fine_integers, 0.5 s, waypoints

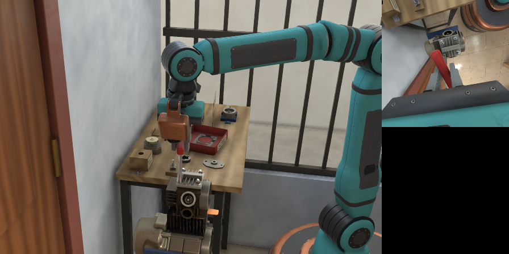R 611 173 209, 0 0 -100, -98 17 0, 22. Base. Camera 590 1138 712, 0 -91 -42, -100 -1 3
61058,17312,20867,20163,-24041,36,2160,0,0,0

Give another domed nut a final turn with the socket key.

60971,17219,20903,7801,-30362,-10,17,-4,1,3
